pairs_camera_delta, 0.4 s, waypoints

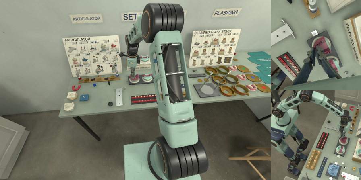R -19 -111 844, 0 61 79, 11 -78 61, 6. Base. Camera 674, 0 -61 -79

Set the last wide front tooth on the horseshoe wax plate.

position x=+0 y=+6 z=+7 rotation rx=+0.0 ry=-0.5 rz=-0.5 grip=+1 | base forward=+0 left=+0 turn_left=+0.0
